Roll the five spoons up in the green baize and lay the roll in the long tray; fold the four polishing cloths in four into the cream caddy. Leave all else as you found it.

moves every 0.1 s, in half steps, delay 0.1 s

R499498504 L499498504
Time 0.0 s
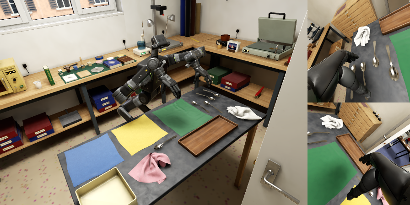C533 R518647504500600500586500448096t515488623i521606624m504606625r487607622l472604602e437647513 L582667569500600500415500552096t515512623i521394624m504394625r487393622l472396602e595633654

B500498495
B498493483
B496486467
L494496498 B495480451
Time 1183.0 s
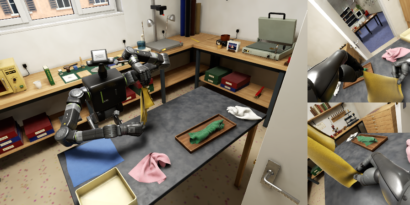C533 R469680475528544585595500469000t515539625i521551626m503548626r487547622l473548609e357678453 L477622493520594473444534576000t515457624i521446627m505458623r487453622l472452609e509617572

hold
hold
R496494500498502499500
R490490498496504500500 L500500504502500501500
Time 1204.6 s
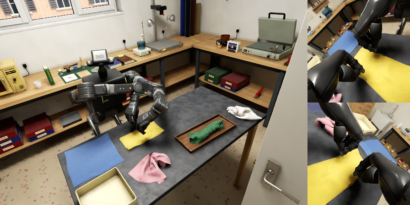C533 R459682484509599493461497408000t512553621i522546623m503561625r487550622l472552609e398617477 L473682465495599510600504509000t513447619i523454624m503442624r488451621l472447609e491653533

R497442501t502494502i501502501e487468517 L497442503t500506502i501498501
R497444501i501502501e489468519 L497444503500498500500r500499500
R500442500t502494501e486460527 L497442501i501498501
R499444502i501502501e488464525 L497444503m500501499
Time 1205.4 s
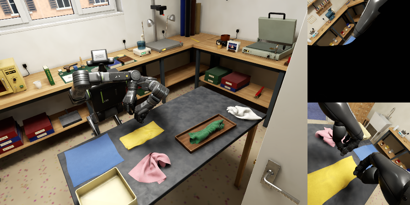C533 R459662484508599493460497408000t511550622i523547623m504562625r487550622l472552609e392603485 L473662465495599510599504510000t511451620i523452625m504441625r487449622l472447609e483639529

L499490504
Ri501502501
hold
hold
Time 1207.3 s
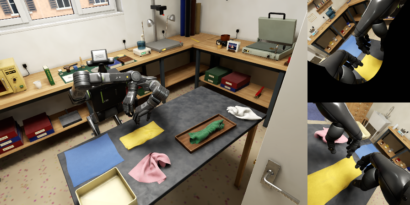C533 R459665483510599492458497409044t513518626i524575626m504578626r487577623l471577611e393604484 L473666465495599512599503512043t512483624i525425629m504424626r487423622l471423611e484638530

R499566502498506495500t501496499 L499566502504494501500i498495498
R499568502497506497500i498501500 L499568502504494501500t501501501
R497566501497506497500e519524494 L499566502504494501500t501500500i498500498
R497560501500504496500t501500500i499500500e517528489 L499560502504494501500t501500500i499500499
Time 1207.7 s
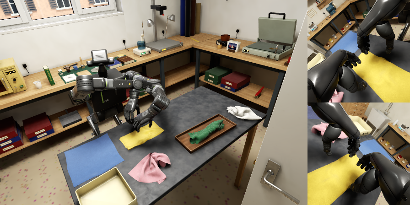C533 R460681483512599489453496412056t514511625i522582625m504583626r487583622l473585609e397610482 L473681465494599515598503517056t513489624i522418626m504418625r487417622l472415609e491648533

R497554501500504496500i499500500e516540480 L497554501t501500500
R497548501e519546479 L497546501502498501500t501500501i499500500
R497542501e516544480 L499542502
R499536502e515540484 L499538502
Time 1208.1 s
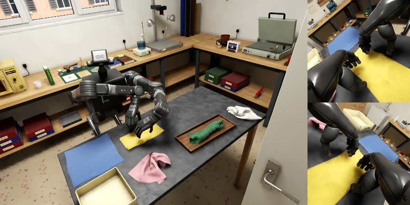C533 R460690483514598489452497412056t515511625i521582625m504583626r487583622l473585609e400616479 L473690465493598517598504519056t514489624i521418626m504418625r487417622l472415609e492652533

R499532502e511534487 L499534504
R497530501e511532489 L497530503
R498524499e508528490 L497522501
R497516501 L497514501
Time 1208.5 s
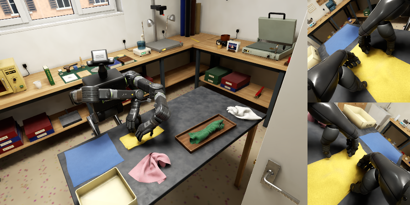C533 R460697483514598489452497412056t515511625i521582625m504583626r487583622l473585609e402622477 L473697465493598517598504519056t514489625i521418626m504418625r487417622l472415609e493656534

R497508501 L497508503
hold
hold
hold
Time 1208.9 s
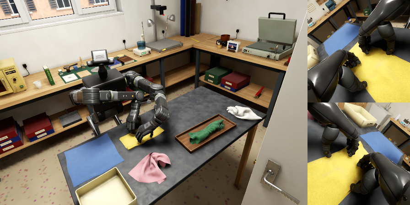C533 R460698483514598489452497412056t515511625i521582625m504583626r487583622l473585609e402624476 L473698465493598517598504519056t514489625i521418626m504418625r487417622l472415609e494657534

hold
hold
L497498501
L498498499
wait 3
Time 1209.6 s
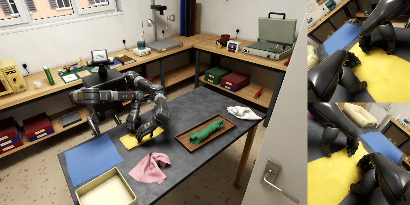C533 R460698483514598489452497412056t515511625i521582625m504583626r487583622l473585609e402624476 L473698465493598517598504519056t514489625i521418626m504418625r487417622l472415609e493657534

R500500500 L497500503
R500504500 L496502505
R500506500 L498506506
R498506499 L499506504
hold
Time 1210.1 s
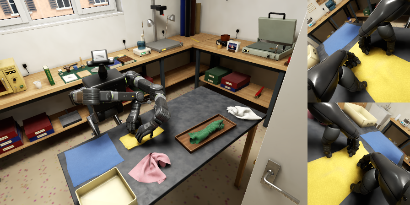C533 R460700483514598489452497412056t515511625i521582625m504583626r487583622l473585609e402625476 L473700465493598517598504519056t514489625i521418626m504418625r487417622l472415609e494658534

R498500499 Lt501500500
hold
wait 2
L497500503
R500502500t501500499r500501500 L497502503
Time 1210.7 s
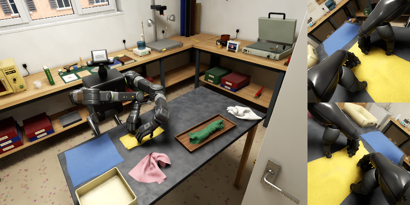C533 R460700483514598489452497412056t515511625i521582625m504582625r487582622l473585609e402625475 L473700465493598517598504519056t515489625i521418626m504418625r487417622l472415609e494658534

hold
R500504500r500501499 L499504502
Rm499500500
Lt501499499
hold
Rt500501501r500500501
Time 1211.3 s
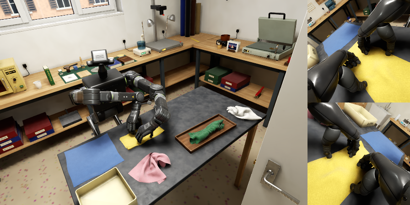C533 R460700483514598489452497412057t515511624i521582625m504582625r487583621l473585609e403626476 L473700465493598517598503519056t515489624i521418626m504418625r487417622l472415609e494658534

hold
Rt500504501i500497500m500498501r500497501l500497500 Lt500496501i500502500m500503501r500503500l500503500
Rt500509500i500491500m500492500r500491500l500492500 L497504503t500491501i500508500m500508500r500508500l500509500
Rt500512500i500488500m501488500r500488500l500488500 Lt500487501i500512500m500512500r500512500l500512500
Rt500511500i500488500m500488500r500488500l500489500 Li500512500m500512500r500512500l500512500
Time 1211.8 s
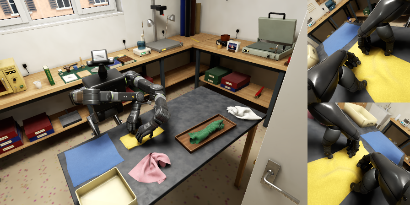C533 R460700483514598489452497412048t516515625i521577625m504578625r487578622l473579609e402625475 L472700465493598516598504519048t515485624i521422626m504422625r487422622l472421609e494658534

Rt499510500i500495500m500490500r500495500l500496500 L499506502t499489500i500506500m500505500r500505500l500505500
Rt499503500i500495500m500495500r500495500l500496500 Lt499497500i500505500m500505500r500505500l500504500
R499506504t499504500m500496500 Lt499496500m500505500
R499506504t500506498i500496499r500493500l500493500 Lt500494499i500506499m500503500r500507500l500506500
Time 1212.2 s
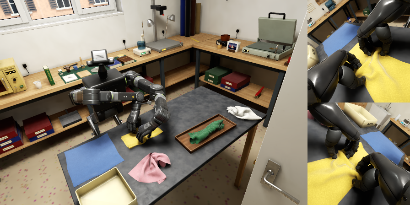C533 R460700482514598489452497412029t515525625i521568625m504570625r487569622l472571609e402626475 L472700466493598516598504519030t516476625i521432626m504429626r487431622l472430609e494658534

Rt501520494i499490497m500494498r500494500 L502504501t501480494i500512497m500507498r500506500l500506500
Rt503531488i499484495m500490497r500494500l500495500 L502506501t503469488i499518494m500510496r500506500l500506500
Rt503525490 Lt502479492i500512496m499508497
Rt501511496i500493498m500495499r500497499l500497500 Lt500496499i500504499m500503500r500503499l500503500
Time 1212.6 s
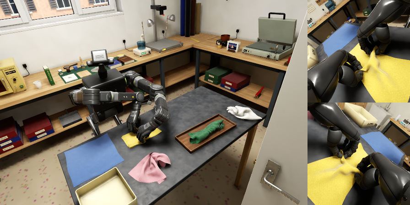C533 R460700482514598488452496412003t517543619i520559623m504563623r488564622l472565609e403626475 L472700465493598516598504518002t516457619i520442623m505438623r488437622l472436609e494659534

Rt500503500i500495499m500498500l500497500 Lt500502502i500502500
Rt500498501i500497500m500499500l500497500 Lt499505502i500501500l500502500
Rt499496502i500498500m500499500r499500500l500497500 L502506501t499505502i500501500m500499501r499500500l500503500
Rt499495502i500499500m500499501 Lt499505502
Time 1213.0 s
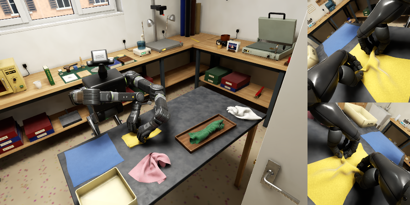C533 R460700482514598488452496412004t517542621i521559624m504562624r488563621l472561609e403626476 L472700466493598516598504518004t516460621i521442624m505439623r488437621l472439609e494659534

R499506504t499495502m500500501r500501501 Lt499505502i500500501r500499500
Rt499495502i500501501 Li500499501m500498502
Rl500499500 L502506501t500503501
Rt500496501 Lm500499501r499499501l501501500
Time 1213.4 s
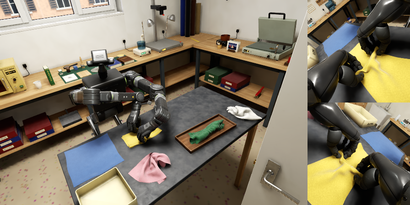C533 R460700483514598488452496412010t516536623i521559625m505562624r488564621l472560609e403626475 L472700466493598516598504519009t515465623i521442625m504439624r488437621l472441609e494659534

L501508503
hold
Lt500503501
L502508501
Ri500501500
Rt499498501
Rt500506498i500497499m499498500 Lt500495499i500504499m500501501r500501500
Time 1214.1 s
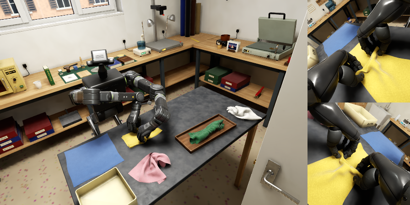C533 R460700483514598488452496412013t516533624i521561625m505562624r488564621l472559609e403626475 L472700466493598516598504519010t516465624i521442625m504439624r488437621l473442609e494659534

R499504504t501518494i500490497m500495499r500499500 L502506501t501484494i499510497m500504499r500502500
Rt503528487i499484494m500492497r500497499 Lt503473488i499516494m500507498r500503499l500501500
Rt503526487i499486494m500492497 L502504501t503473486i499515493m500508497r500503499
Ri499485494l500499500 Li499516493l500502500
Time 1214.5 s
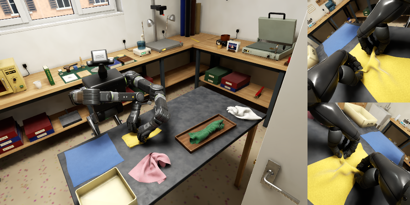C533 R460700482514598488452497412002t516542621i520557624m504560624r488562621l472559609e403626475 L472700465493598516598504518000t516459622i521444624m504443623r488438620l473443609e494659534

hold
Rt503523488m500492497r500498500 Lt504475487i500517493m500506498
Ri500484494l500499500 Li501518492r500501500l500501500
Rt503524489 L502504501l500501500
Rt503524488m501492498r500498500l500499500 Lt502474487i497518493m500507498r500501500
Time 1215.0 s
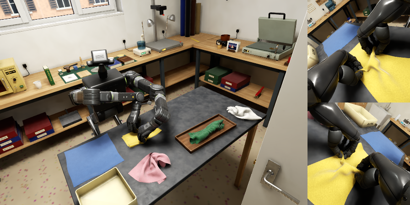C533 R460700482514598488452497412001t516542621i521557624m504559624r488561621l472557609e403626475 L472700465493598517598504519000t518458622i525444625m504444623r488440620l473445609e494659534

Rm501491498l501498500 L501504503t501474487r500501500l500501500
Rt503525487i499482493m501491497 Lr500501500
Rm500491497r500498499 Lt502473486i495519492m501507497r500501500l500502500
Ri498482493l500499500 L502506501m501508497
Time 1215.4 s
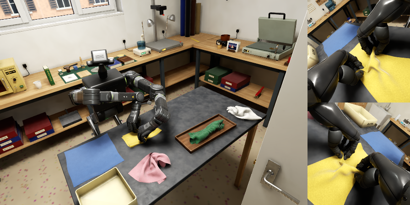C533 R460700483514598488452497412001t517542622i523557625m504558624r488560621l473556609e403626475 L472700466493598516598504519000t517458622i523444625m504444624r488441620l473446609e494659534

Rt502526487m500491497 Li498521491r500501500
Rr500499500l500499500
Ri497482492 Lr500501500
Rt502527486i497481492m501490496l500499500
R499502504r500499500 L500502500r500501500
R499498504 L500498500
R499492504 L502490501501498498500r500501500
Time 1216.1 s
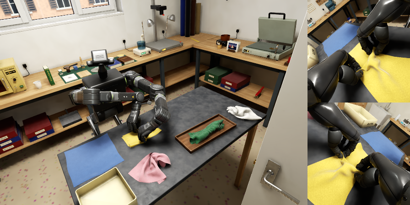C533 R460700483514598488452497412000t517542622i522558625m505557624r488558620l472554609e403626475 L472700466493598517598504519000t516457622i516443626m504446623r488442620l473447609e494659534

R497486503i498480492r500499500l500499500 L502484501l500501500
R497480503t503527486 L499478502r500501500
R497478503499500502500 L497478501499500497500
R497482503r500499500 L497482501r500501500
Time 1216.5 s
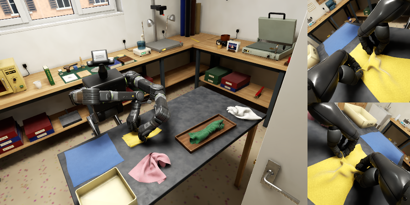C533 R460698483514598489452497412000t518542622i525557626m505557625r488557620l472553609e402624476 L473698465493598517598503520000t517457622i516443626m504446624r488443620l472448609e494658534

R499488502m500490496 L499488502
L499492502r500501500
Rt502528485r500499500
Rt502529485m500489495l500499500 Lr500501500
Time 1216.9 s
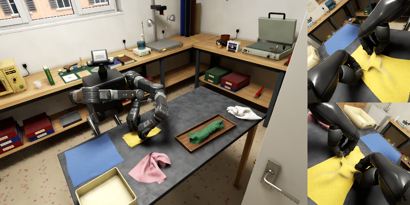C533 R460695483513598489452496412000t518542622i526556626m505557625r488556620l472553609e402623476 L473695466494598517598503519000t517457622i516443626m504446624r488444620l472448609e494656534

hold
Rr500499500 Lr500501500
R497494501i494481492 L497496501
R497490501 L497490501r500501500
R497478501i495480491r500499500 L497480501
R497466501 L497466501r500501500
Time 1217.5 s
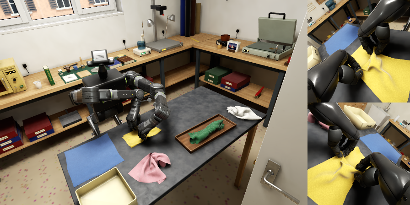C533 R460695483513598489452496412000t517542623i522557626m505557625r488555620l472552609e401623476 L473695465494598517598503519000t517457622i516443626m504446624r488446620l472448609e494656534

R497454501i498479491 L497454501
R497448501t503529485r500499500 L497446503r500501500
R497442501e486462514 L497442503
R497440501e485452522 L497438501r500501500
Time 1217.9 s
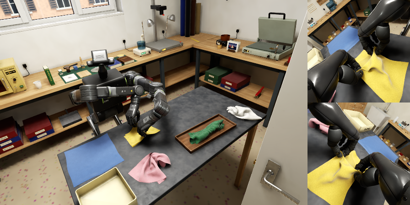C533 R460687483513598489452496412000t518542623i526556626m505557626r488554620l472552609e399619477 L473687465494598517598503519000t517457622i516443626m504445624r488447620l472448609e493652534

R499438502m500489495r500499500e484450526 L497438501
R499440502l500499500e485460522 L497440503r500501500
R499440502e485456529 L497440501
R497440501r500498500e486460527 L497440501r500501500
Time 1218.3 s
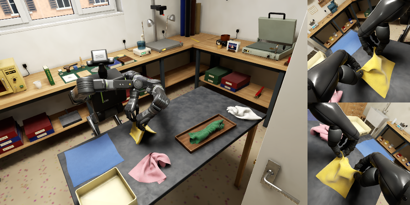C533 R460674483513598489452496412000t518542623i527556626m505557626r488553620l472552609e396608483 L473674465494598517598503519000t517457622i516443626m504446624r488448620l472448609e489643532

R497442501e484468520 L497442503
R497448501 L497448503r500501500
R499458502r500498499 L497460501
R499470502 L497472501
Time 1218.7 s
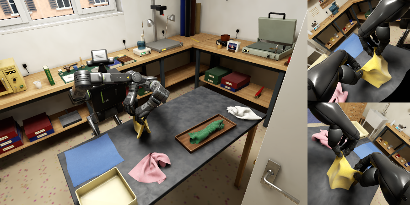C533 R460664483513598489452496412000t518541623i527556626m505557626r488552621l472551609e393603486 L473664465494598517598503519000t517457622i516443626m504445624r488449620l472448609e484638530

R499482502 L497484503r500501500
R497492501
hold
L499498504r500501500
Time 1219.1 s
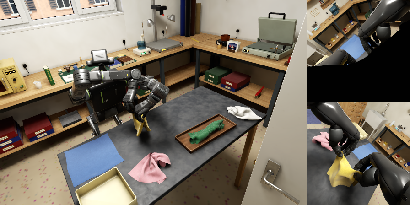C533 R460660483513598489452496412000t518542623i527556626m505557626r488551620l472551609e393602486 L472660465494598517598503519000t517457622i516443626m504445624r488450620l472448609e480635528

hold
hold
Lr500501500
hold
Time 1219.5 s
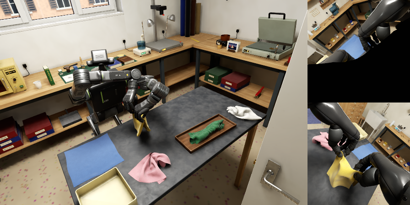C533 R460660483513598489452496412000t518542623i527556626m505557626r488551620l472551609e393602486 L473660465494598517598503519000t517457622i516443626m504445624r488450620l472448609e480635528

hold
Lr500501500
hold
hold
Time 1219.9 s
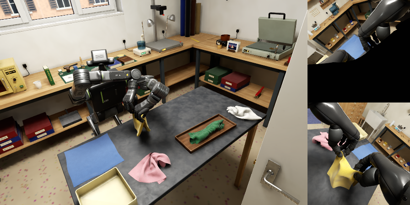C533 R460660483513598489452496412000t518542623i527556626m505557626r488551620l472551609e393602486 L473660465494598517598503519000t517457622i516443626m504445624r488451620l472448609e480635528

R498498499500496500500 L500498504499496502500r500501499
R499496497499492502500 L503496503499492502500
R500494494499486502500 L507496503497486503500
R499494491497482503500 L508494501495480502500
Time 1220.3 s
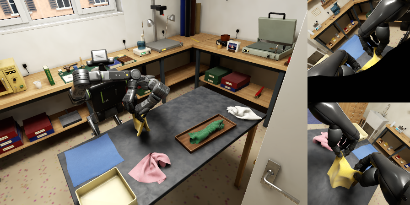C533 R460660482513599489454496411000t518542623i527556626m505557626r488551620l472551609e392602486 L473660465493598516598503522000t517457622i516443626m504445624r488453619l472448609e482636529

R499492487496476505500 L513492500494474504500
R500490483494470504500 L513490500494472504500e552506539
R500490483494468504500 L515492501493470506500e553506541
R498492482494470504500 L515492501493470506500
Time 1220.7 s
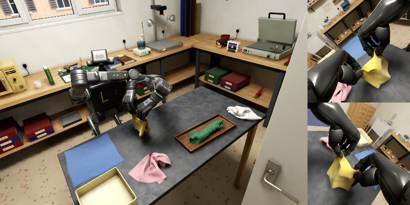C533 R460659480512599488468493405000t518542623i527556626m505557626r488551620l472551609e389602484 L475659465489599512593506537000t517457622i516443626m504445624r488453619l472448609e492638536

R501490481494470504500 L515490501493468506500
R501492481494470504500 L515492501494468504500
R501492481492468503500e473498486 L512490502492470503500
R501492481493468502500 L512490502492470503500
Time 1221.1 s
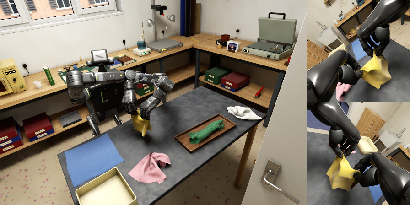C533 R461658476511599487489488401000t518542623i527556626m505557626r488551620l472551609e384602480 L478658464483598505583511555000t517457622i516443626m504445624r488453619l472448609e502639544

R501490479493470502500 L512490502492470503500
R501490479493470502500t501530484 L510492502492470503500
R501492479493470502500 L509492504493470502500
R501492479493470502500 L509490504493468502500e525496541
